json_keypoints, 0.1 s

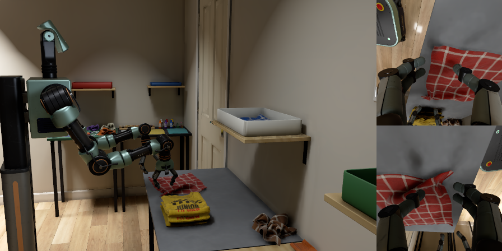R 556 -116 821, 8 25 -97, -99 14 -5, 51, tips 0 -35 145, 12 33 147, -12 33 146. L 556 125 821, 9 -25 -96, 99 15 6, 50, tips 0 34 146, 12 -33 147, -12 -33 147. Base. Camera 43 -1640 1413, 38 91 -18, 92 -39 1
{"right": {"points": [545.8, -146.0, 936.9, 590.8, -121.3, 822.8, 521.0, -111.4, 819.3], "thumb": [0.0, -34.6, 145.3], "index": [11.5, 33.1, 146.6], "middle": [-11.5, 33.1, 146.5]}, "left": {"points": [544.6, 155.0, 936.6, 590.4, 130.4, 822.9, 521.0, 120.0, 818.9], "thumb": [0.0, 34.1, 145.6], "index": [11.5, -33.0, 146.6], "middle": [-11.5, -33.4, 146.7]}, "base": [0.0, 0.0, 0.000]}

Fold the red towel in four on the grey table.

{"right": {"points": [561.7, -145.3, 964.2, 604.4, -125.6, 848.3, 534.4, -115.8, 845.7], "thumb": [0.0, -34.9, 145.2], "index": [11.5, 33.3, 146.5], "middle": [-11.5, 33.5, 146.5]}, "left": {"points": [560.8, 155.4, 963.9, 603.3, 135.6, 848.0, 534.0, 125.4, 845.5], "thumb": [0.0, 33.8, 145.6], "index": [11.5, -32.9, 146.6], "middle": [-11.5, -33.6, 146.7]}}
